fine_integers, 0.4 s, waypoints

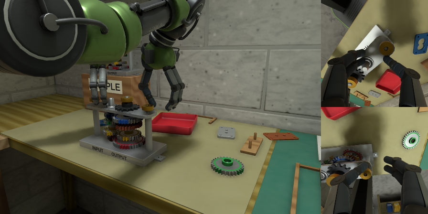R 454 -180 146, 0 -5 -100, 0 -100 5, 37, tips 0 -25 145, 12 29 147, -12 29 146. L 429 7 145, -4 -3 -100, 78 62 -5, 41, tips 0 29 145, 12 -29 146, -12 -29 146. Base. Camera -13 -484 286, 81 53 -26, 54 -84 -2
45420,-17980,14623,30908,51,-26,3652,0,-2471,14459,1151,2898,14657,-1152,2885,14630,42889,654,14493,-13575,-28016,665,4053,0,2899,14544,1151,-2870,14638,-1152,-2858,14648,0,0,0

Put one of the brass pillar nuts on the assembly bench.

43588,-15786,14535,31372,59,51,4017,0,-2942,14565,1152,2698,14657,-1151,2785,14630,43167,3353,14456,-13683,-28281,43,3947,0,2948,14584,1151,-2770,14638,-1152,-2837,14665,56,80,12
